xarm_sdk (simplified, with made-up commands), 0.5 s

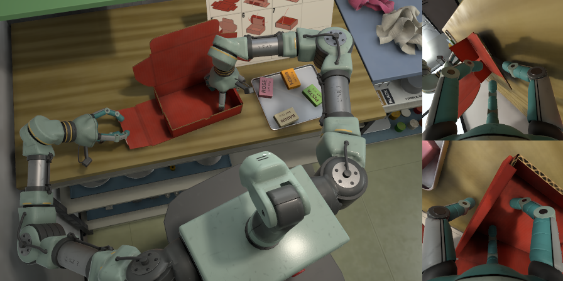R 496 -203 20, -1 -5 -100, 7 100 -5, 69, tips 0 -43 146, 37 22 146, -37 21 146. L 522 141 40, -6 -83 -56, 4 56 -83, 41, tips 0 29 146, 24 -14 146, -25 -14 146. Base. Camera -37 176 1116, 34 -22 -91, -47 -88 4
right.set_servo_cartesian([496.4, -203.2, 19.6, -176.9, -0.1, 175.9])
right.set_gripper_position(414)
right.move_thumb(0.0, -43.0, 146.5)
right.move_index(36.5, 21.8, 146.1)
right.move_middle(-36.6, 21.1, 146.4)
left.set_servo_cartesian([522.0, 140.7, 39.8, -124.0, 0.2, 176.1])
left.set_gripper_position(247)
left.move_thumb(0.0, 28.6, 146.2)
left.move_index(24.5, -14.4, 146.2)
left.move_middle(-25.1, -14.4, 146.5)
base.move(0.0, 0.0, 0.0)

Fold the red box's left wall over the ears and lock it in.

right.set_servo_cartesian([495.1, -200.9, 9.7, -176.9, -0.1, 175.9])
right.set_gripper_position(417)
right.move_thumb(0.0, -43.0, 146.4)
right.move_index(36.5, 21.7, 146.2)
right.move_middle(-37.0, 21.3, 146.7)
left.set_servo_cartesian([520.9, 113.3, 49.9, -118.5, 0.2, 175.8])
left.set_gripper_position(250)
left.move_index(24.7, -14.1, 146.0)
left.move_middle(-25.0, -14.3, 145.8)
